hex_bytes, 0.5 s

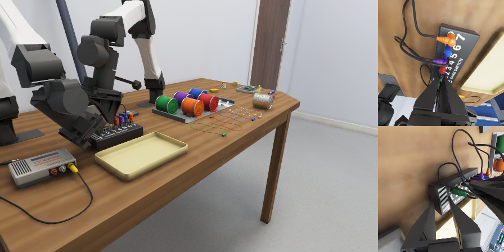R -263 285 615, 41 79 46, 52 -61 60, 34. L -228 251 678, -20 96 -20, 75 2 -66, 10. Camera 314, 1 36 93, 100 -3 0

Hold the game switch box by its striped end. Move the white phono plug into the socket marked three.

80080080080080080096580F8018378088027FCFFF
